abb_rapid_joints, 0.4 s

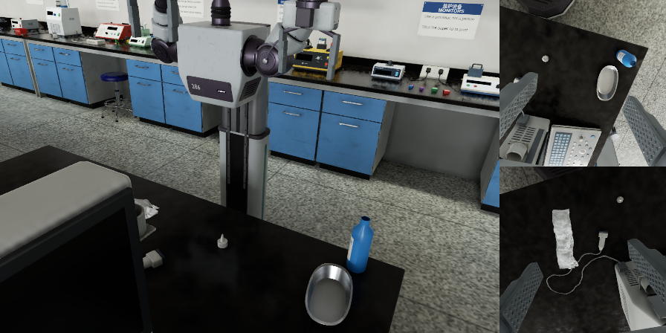R joints 161 -14 -138 70 -31 85 -167, 440 75 543, 0 0 -100, 0 100 0, 104. L joints 3 147 9 106 -80 57 114, 333 416 485, 0 0 -100, 0 100 0, 104. Torso joints 748. Camera 1100 706 653, -78 -43 -45, -50 87 3
T_ROB_R: MoveAbsJ [161.2,-14.5,-137.9,70.3,-30.9,85.5,-166.7], vmax, fine, tool0;
T_ROB_R: g_MoveTo 104.0;
T_ROB_L: MoveAbsJ [3.3,146.7,8.8,105.8,-80.2,57.2,114.1], vmax, fine, tool0;
T_ROB_L: g_MoveTo 104.0;
Set_torso [748.1];

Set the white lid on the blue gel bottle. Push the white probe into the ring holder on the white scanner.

T_ROB_R: MoveAbsJ [161.3,-14.6,-138.4,69.9,-29.8,86.0,-166.1], vmax, fine, tool0;
T_ROB_L: MoveAbsJ [3.1,147.1,8.7,105.1,-80.5,57.6,113.4], vmax, fine, tool0;
Set_torso [734.3];
